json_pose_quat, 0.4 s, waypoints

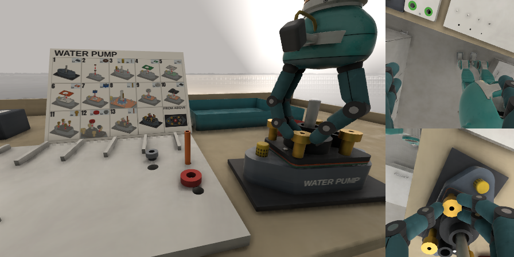R 310 -296 110, -1 0 -100, 99 10 -1, 16, tips 0 -16 145, 12 17 146, -12 16 146. L 344 275 398, 0 0 -100, 0 -100 0, 126, tips 0 75 145, 12 -74 147, -12 -74 147. Base. Head -29 18. Camera 190 -45 189, 83 -45 -31, -48 -88 0
{"right": {"position": [0.310, -0.296, 0.110], "rotation": [0.003, -0.670, -0.743, 0.002], "gripper": 0.016, "thumb": [0.000, -0.016, 0.145], "index": [0.012, 0.017, 0.146], "middle": [-0.012, 0.016, 0.146]}, "left": {"position": [0.344, 0.275, 0.398], "rotation": [0.000, 1.000, 0.001, 0.000], "gripper": 0.126, "thumb": [0.000, 0.075, 0.145], "index": [0.012, -0.074, 0.147], "middle": [-0.012, -0.074, 0.147]}, "base": [0.000, 0.000, 0.000], "head": [-0.499, 0.319]}

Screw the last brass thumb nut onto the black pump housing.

{"right": {"position": [0.310, -0.295, 0.111], "rotation": [0.000, -0.894, -0.448, 0.004], "gripper": 0.001, "thumb": [0.000, -0.001, 0.138], "index": [0.012, 0.005, 0.141], "middle": [-0.012, 0.005, 0.142]}, "head": [-0.496, 0.317]}
